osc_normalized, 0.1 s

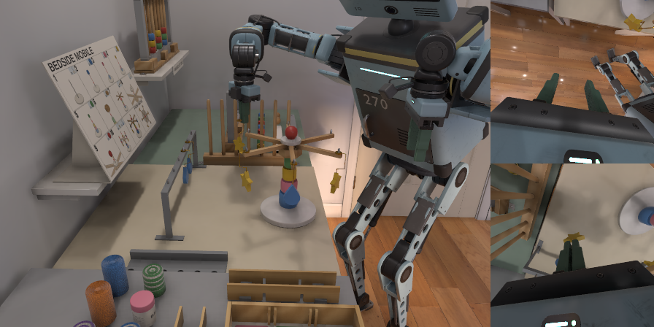R 458 -305 222, 1 0 -100, -8 100 0, 3. L 413 301 316, -1 0 -100, -65 -76 1, 50. Base. Camera 1137 737 653, -49 -75 -43, -83 55 -1

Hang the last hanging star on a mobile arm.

[-0.084, 0.118, 0.035, -0.002, 0.003, 0.207, 1.00, 0.000, 0.000, 0.000, 0.000, 0.000, 0.000, 0.09, 0.000, 0.000, 0.000]
